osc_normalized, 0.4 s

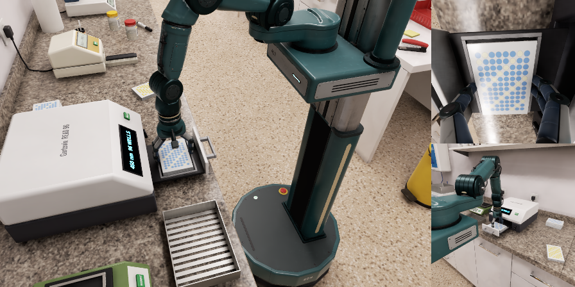R 505 100 52, 0 0 -100, 100 0 0, 83, tips 0 -48 123, 10 49 123, -10 49 123. Camera 570 780 702, -20 -71 -67, -96 27 0

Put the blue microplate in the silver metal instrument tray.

[-0.017, 0.075, 0.230, 0.000, 0.000, 0.000, -0.25, 0.000, 0.046, -0.012, 0.000, -0.050, -0.008, 0.000, -0.050, -0.008]
